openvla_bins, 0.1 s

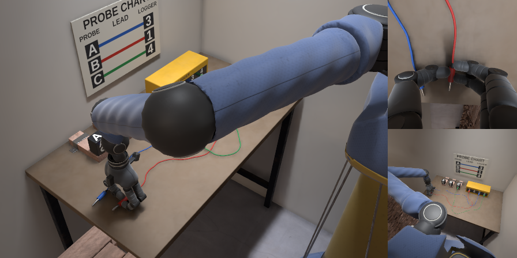R -220 232 1209, -1 76 65, 81 39 -44, 5, tips 0 -15 157, 15 11 159, -15 13 160. Base. Camera 979, 1 -75 -66

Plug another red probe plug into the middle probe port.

129 120 124 128 132 131 0 128 129 128 128 128 128 128 128 128 128 128 128
